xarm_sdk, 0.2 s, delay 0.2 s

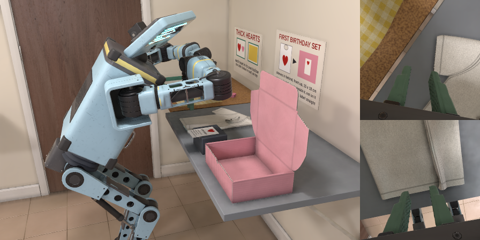R 377 23 100, 2 -2 -100, 0 -100 2, 29. L 529 203 102, 19 8 -98, 39 -92 0, 29. Base. Camera -31 -1507 672, 21 90 -37, 97 -24 -4
right.set_servo_cartesian([377.5, 22.9, 100.2, 179.0, -1.0, -0.1])
right.set_gripper_position(228)
left.set_servo_cartesian([528.7, 203.1, 101.6, -179.9, -11.7, 22.8])
left.set_gripper_position(221)
base.move(0.0, 0.0, 0.0)

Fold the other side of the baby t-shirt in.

right.set_servo_cartesian([362.9, 91.3, 72.4, 179.1, -0.9, 0.0])
left.set_servo_cartesian([572.0, 173.8, 72.9, -180.0, -15.3, 29.6])
base.move(-0.1, 0.1, 0.0)
